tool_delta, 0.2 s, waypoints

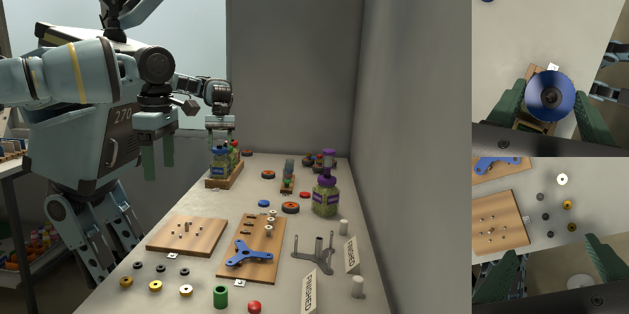R -159 228 691, 0 100 1, -24 1 -97, 80. L -62 341 1273, -2 91 -42, -100 -1 4, 57. Base. Camera 494, 0 28 96, 100 0 0

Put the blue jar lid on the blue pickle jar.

R500500499499501500500 L500500500501500500490 B500500500
